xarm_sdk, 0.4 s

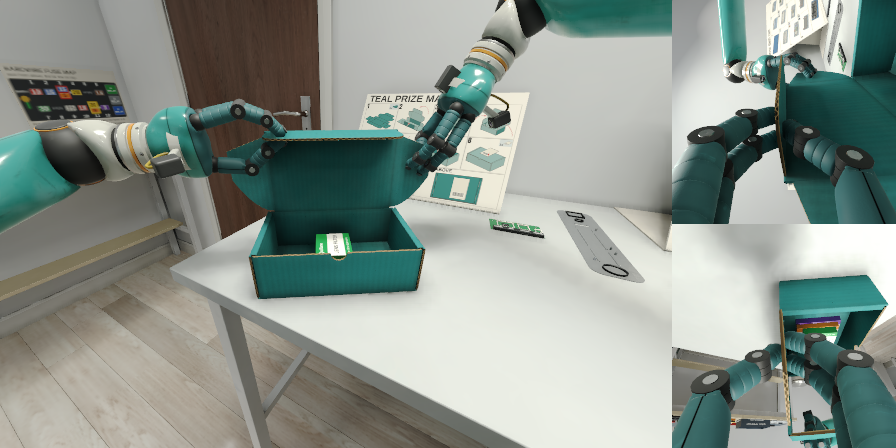R 604 -161 157, 0 50 -87, -100 0 0, 0, tips 0 -8 145, 12 7 146, -12 7 147. L 561 62 203, 20 -98 4, 20 0 -98, 0, tips 0 5 144, 12 -12 147, -12 -8 146. Base. Head -3 27. Camera 199 -5 252, 89 -5 -45, -5 -100 0
right.set_servo_cartesian([603.6, -161.3, 157.0, 179.8, 29.8, -90.0])
right.set_gripper_position(0)
right.move_thumb(0.0, -7.9, 144.9)
right.move_index(11.5, 6.6, 146.0)
right.move_middle(-11.5, 6.8, 146.8)
left.set_servo_cartesian([561.2, 61.7, 202.9, -87.6, 11.2, -167.8])
left.set_gripper_position(0)
left.move_thumb(0.0, 5.3, 144.5)
left.move_index(11.5, -11.5, 146.6)
left.move_middle(-11.5, -7.6, 146.1)
base.move(0.0, 0.0, 0.0)
head.move(-3.0, 27.0)

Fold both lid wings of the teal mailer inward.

right.set_servo_cartesian([603.7, -161.6, 156.2, 179.7, 29.7, -90.1])
right.move_thumb(0.0, 7.9, 136.6)
right.move_index(11.5, -4.0, 141.1)
right.move_middle(-11.5, -8.2, 140.0)
left.set_servo_cartesian([560.2, 62.2, 207.9, -90.8, -2.4, -168.4])
left.move_thumb(0.0, -7.6, 137.3)
left.move_index(11.5, 1.6, 140.8)
left.move_middle(-11.5, 5.2, 140.5)
base.move(0.2, -0.1, 0.0)
